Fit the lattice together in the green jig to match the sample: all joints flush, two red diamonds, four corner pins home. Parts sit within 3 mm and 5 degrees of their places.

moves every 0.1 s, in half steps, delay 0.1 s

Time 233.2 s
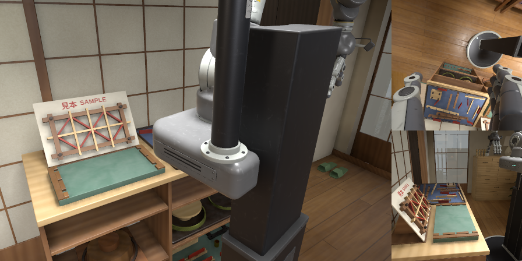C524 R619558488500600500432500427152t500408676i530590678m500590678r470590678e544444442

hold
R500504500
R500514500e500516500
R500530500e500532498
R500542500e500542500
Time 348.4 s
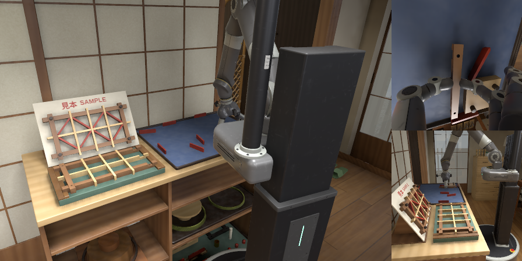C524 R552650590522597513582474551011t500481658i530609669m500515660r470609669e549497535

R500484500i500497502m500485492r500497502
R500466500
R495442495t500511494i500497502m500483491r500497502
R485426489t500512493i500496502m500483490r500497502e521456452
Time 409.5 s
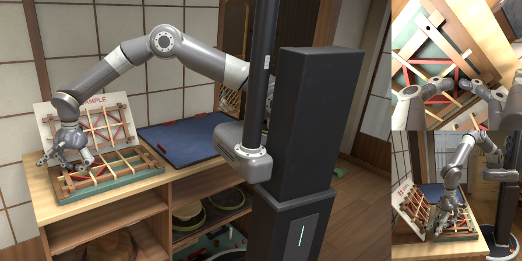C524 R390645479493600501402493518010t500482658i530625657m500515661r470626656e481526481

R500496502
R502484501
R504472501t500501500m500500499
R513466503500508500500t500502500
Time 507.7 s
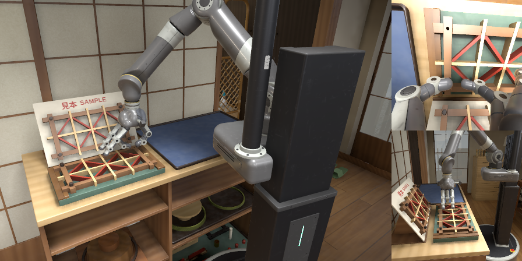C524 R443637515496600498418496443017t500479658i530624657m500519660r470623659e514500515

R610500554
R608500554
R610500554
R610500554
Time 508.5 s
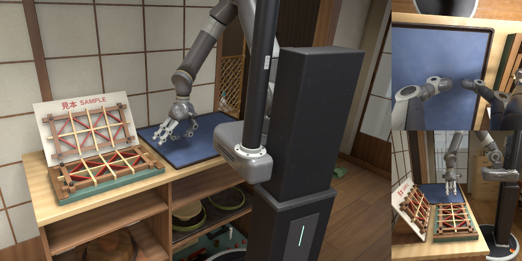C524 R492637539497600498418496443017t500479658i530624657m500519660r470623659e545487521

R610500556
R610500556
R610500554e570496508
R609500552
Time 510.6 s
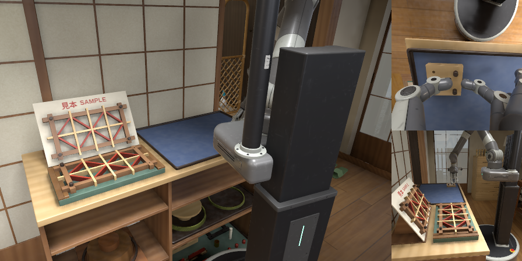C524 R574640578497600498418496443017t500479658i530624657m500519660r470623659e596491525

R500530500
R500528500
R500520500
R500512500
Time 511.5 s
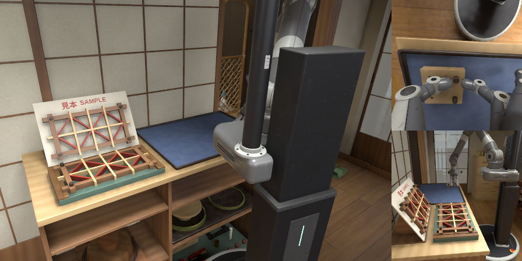C524 R574647578497600498418497443017t500479658i530624657m500519660r470623659e596495530

Rm500495500
Rt500504500m500495500
Rm500495500
Rt500499500m500499500
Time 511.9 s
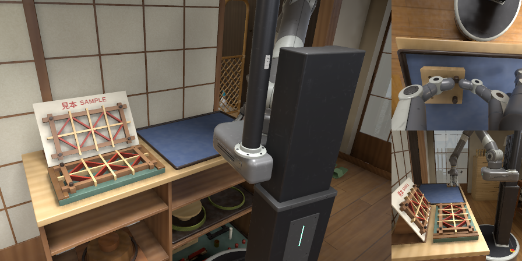C524 R574647578497600498418497443007t500483658i530624657m500514660r470623659e596495530

Rt500500499i500499502m500497498r500501499
Rt500502498i500496504m500494496r500497502
Rt500504497i500493506m500493496r500493506
Ri500492506r500491507
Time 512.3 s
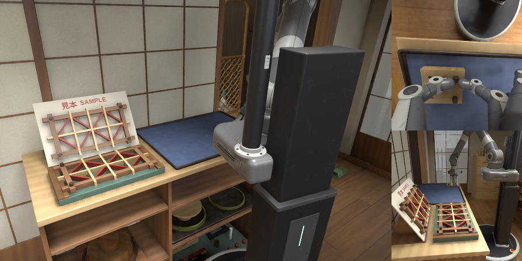C524 R574647578497600498418497443006t500483658i530623658m500512660r470621660e596495530

Rt500505497i500492506m500493496r500493505
Ri500492506r500494504
Ri500492505r500494504
Ri500492505r500494504
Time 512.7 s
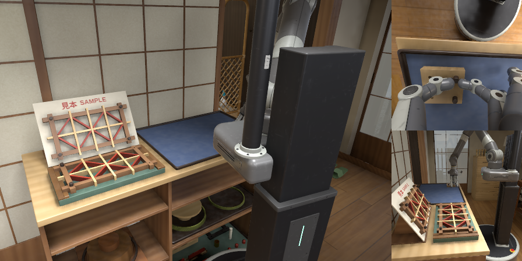C524 R574647578497600498418497443006t500483658i530613666m500512660r470611668e596495530

Ri500492505r500495503
R500492500i500492505
R500478500i500492505r500498501
R497456497i500493503r500497501
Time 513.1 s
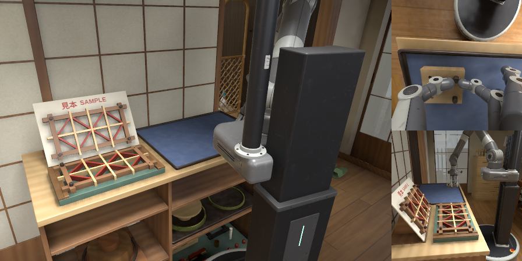C524 R574647578497600498418497443006t500483658i530603672m500512660r470604672e596494530

R492434492
R477430483i500497501r500497502
R458448469i500498501r500495502
R433472452
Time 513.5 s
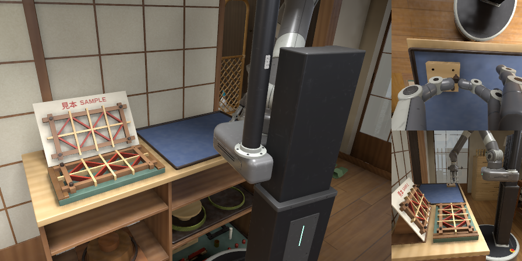C524 R571634576497600499418497443006t500483658i530596675m500512660r470601674e594487520

R413488438r500498501
R403498429r500498501
R400500425
R400500425
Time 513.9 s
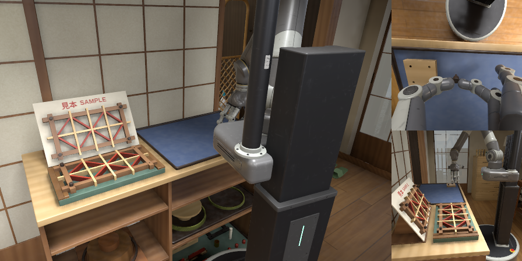C524 R553630564497600499418497443006t500483658i530595676m500512660r470597676e583481514

R400500425
R400500427
R400500427
R400502425498498500500
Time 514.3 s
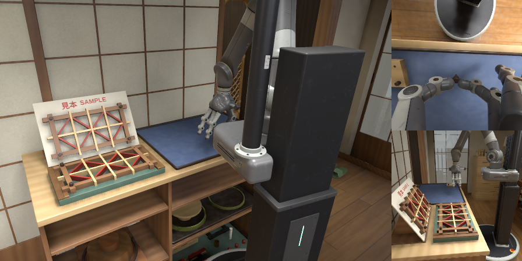C524 R531630547498600499418497443006t500483658i530595676m500512660r470595676e570478511

R400500425
R398500428
R400500427
R400500425
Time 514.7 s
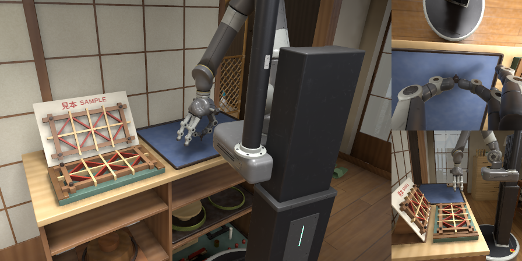C524 R508630531498600499418498443006t500483658i530595676m500512660r470595676e558478509

R400500425
R400500427
R400500427
R400500427
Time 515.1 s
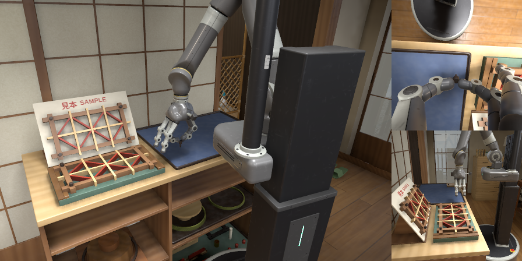C524 R486630515498600498418498443006t500483658i530595676m500512660r470595676e543480508

R405500430e437524496
R417502438e444524497
R435508452500500502500e452522495
R458514469
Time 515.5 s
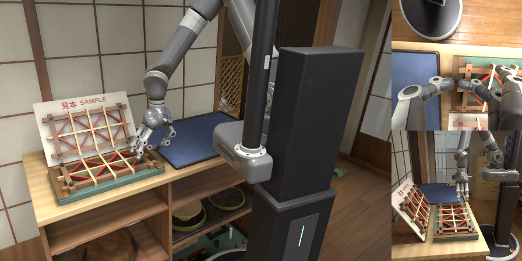C524 R465630500498600498418498443006t500483658i530595676m500512660r470595676e529485507

R480520486
R495516495
R500508500
hold
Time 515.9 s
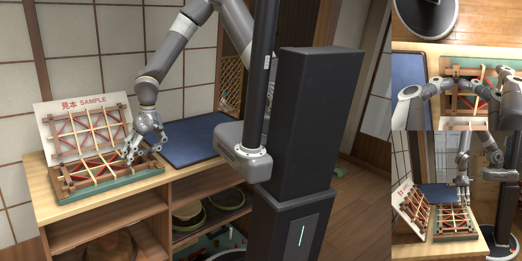C524 R459634495498600499418498443006t500483658i530595676m500512660r470595676e523489507

hold
Ri500506497m500493497r500506497
hold
Ri500506497r500506497
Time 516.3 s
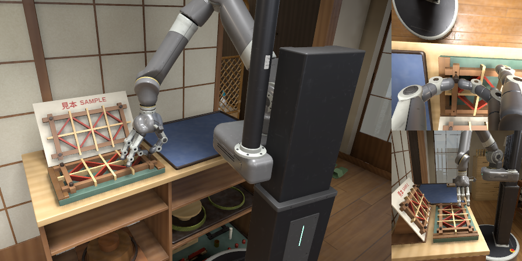C524 R459634495497600499418497443006t500483658i530596676m500512660r470596676e523489507

Ri500506497r500506497
Ri500506497r500506497
Ri500506497r500506497
Ri500505497r500505497
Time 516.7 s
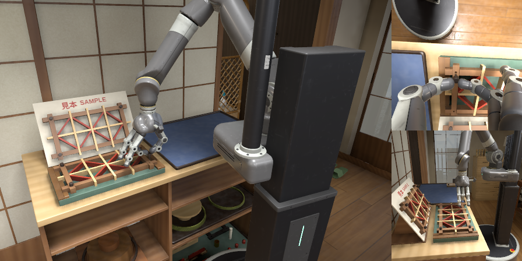C524 R459634495497600499418497443006t500483658i530604672m500512660r470604672e523489507

Ri500505497r500505496
hold
hold
R500502500
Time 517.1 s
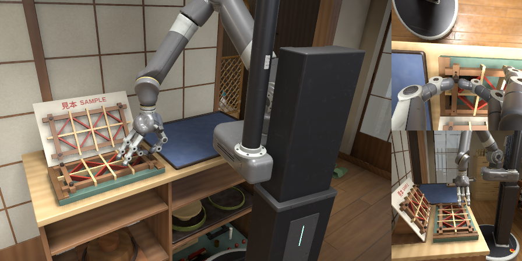C524 R459634495497600499418497443006t500483658i530610669m500512660r470610668e523489507

R500506500498500500500
R500510500
R500510500
R500508500
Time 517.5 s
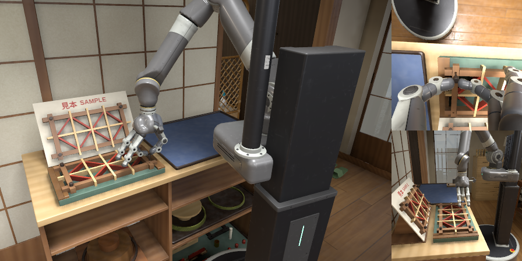C524 R459636495497600498418496443006t500483658i530610668m500512660r470611667e522490508

R500508500
R500508500
R500508500
R500508500
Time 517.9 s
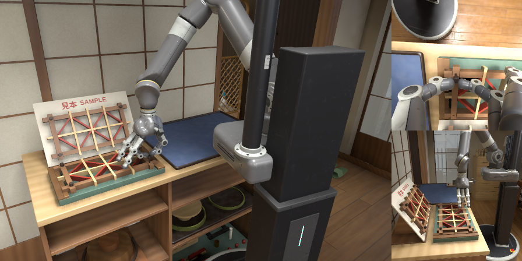C524 R459638495497600498418496443006t500483658i530610668m500512660r470611667e521491508

R500510500
R500510500
R502510500
R502510500500500502500
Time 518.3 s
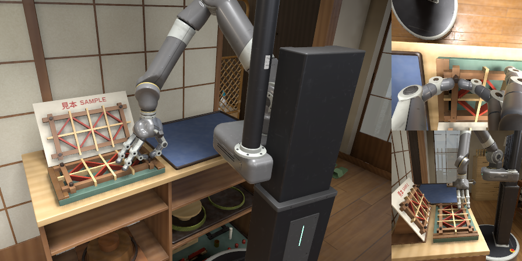C524 R459639495497600498418496443006t500483658i530610668m500512660r470611667e519492508

R500510500
R500508500
hold
R500502500
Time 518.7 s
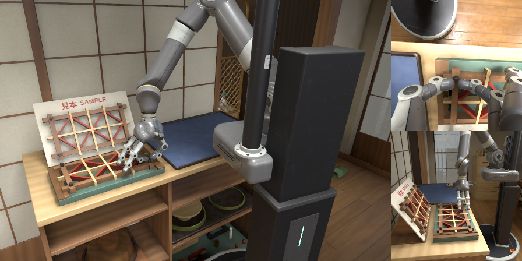C524 R459642495497600498418496443006t500483658i530610668m500512660r470611667e518493508

hold
hold
Rt500504498i500504497m500495498r500504497
Rt500501499i500501499m500498499r500501499
Rt500499500i500499501m500501500r500499501
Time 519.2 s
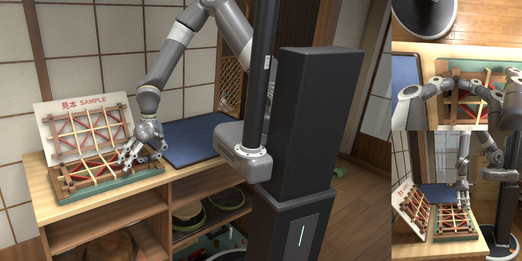C524 R459642495497600498418496443006t500483658i530612667m500512660r470613666e518493508

Rt500498500m500502500
Rt500496500m500504500
Ri500502498m500506500r500502498
Ri500508494r500508494
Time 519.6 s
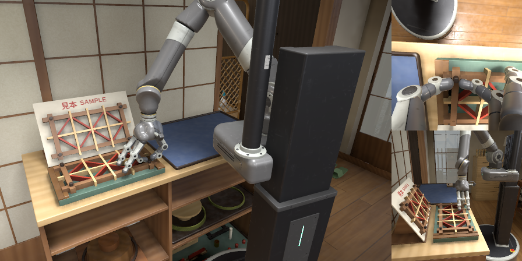C524 R459642495497600498418496443011t500481658i530610668m500515660r470612667e518493508

Rt500499500i500511491r500510493
Ri500510492m500501500r500508494
Ri500507494r500505496
R500498500r500503497
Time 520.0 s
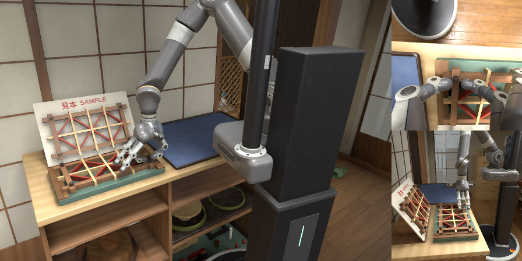C524 R459642495497600498418496443016t500479658i530621660m500519660r470621660e518493508

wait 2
Ri500501499r500501499
hold
R502498500
R502486500
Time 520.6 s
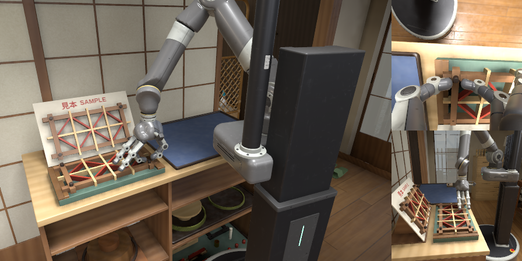C524 R459642495497600498418496443017t500479658i530624657m500519660r470624657e518493508

R503474503
R513476513
R526486525
R548494544
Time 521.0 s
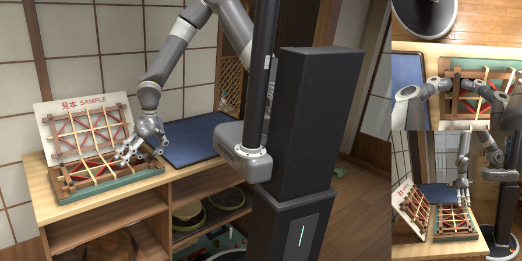C524 R460638496496600498418496443017t500479658i530625657m500519660r470624657e522490508

R569498564
R584500577
R592500583
R592500585
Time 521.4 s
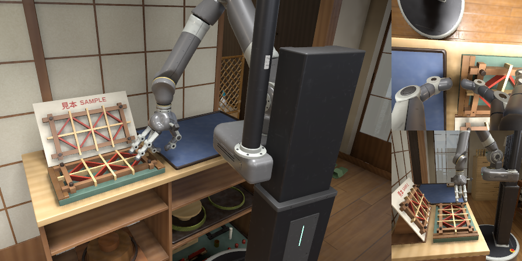C524 R474637509496600498418496443017t500479658i530625657m500519660r470624657e532486512

R592500585
R593500587
R595500586
R594500584
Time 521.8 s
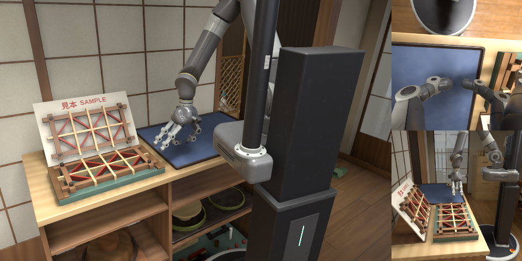C524 R495637528496600498418495442017t500479658i530625657m500519660r470624657e548484517

R594500584
R592500585
R592500585
R592500585
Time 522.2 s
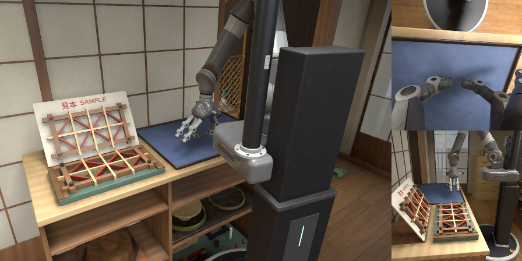C524 R516637547496600497418495442017t500479658i530625657m500519660r470624657e564484522

R594500584
R593500587501500498500
R593500587
R592500585
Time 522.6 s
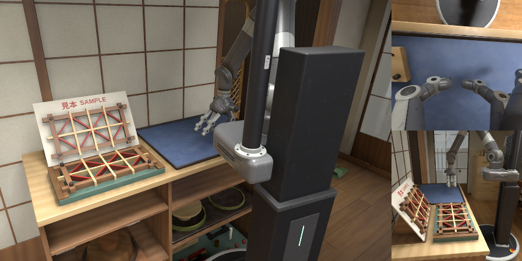C524 R537637566496600497418495442017t500479658i530625657m500519660r470624657e578487526

R592500583
R584500575
R571502565
R550510546
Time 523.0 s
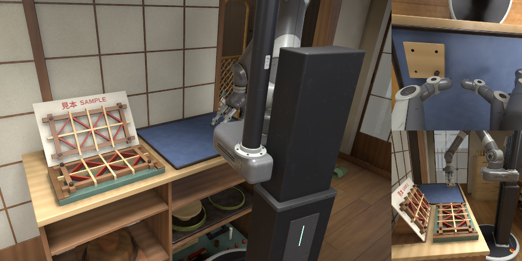C524 R557637584496600497419496442017t500479658i530625657m500519660r470624657e590492529

R529518528
R513512513
hold
hold
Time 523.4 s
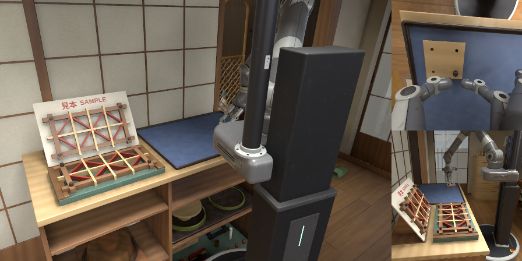C524 R565640591497600497418496442017t500479658i530625657m500519660r470624657e594497533

hold
hold
R500512498
R500526498
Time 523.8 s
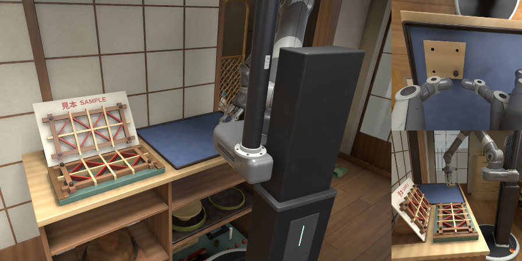C524 R565640591497600498418496442017t500479658i530625657m500519660r470624657e594496533

R500530500
R500528500
R500520500
R500512500
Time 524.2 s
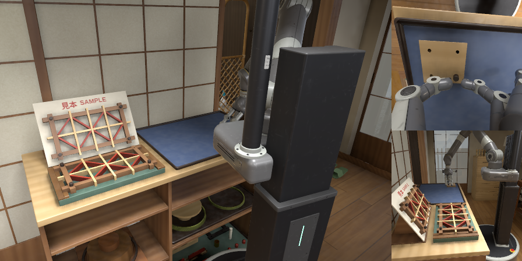C524 R565646591497600498418496443017t500479658i530625657m500519660r470624657e594500536

hold
hold
hold
Rt500505500m500495500
hold
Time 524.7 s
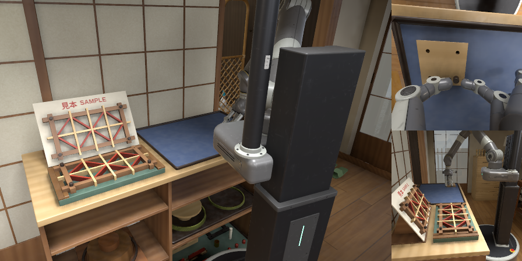C524 R565647591497600498418496442017t500479658i530625657m500519660r470624657e594500537

Rm500495500
Rt500504500m500495500
Rm500495500
Rt500499500m500499499
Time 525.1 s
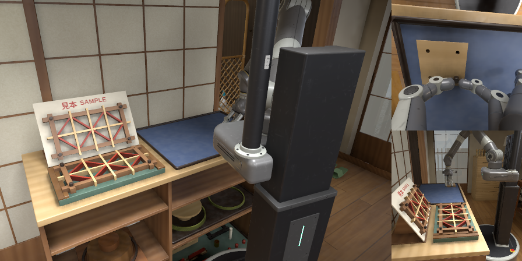C524 R565647591497600498418496442007t500484658i530625657m500513660r470624657e594500537

Rt500501498i500497503m500496497r500498502
Rt500503497i500494505m500493495r500493506
Rt500504497i500493506r500493506
Rt500505497i500492506m500492496r500492506
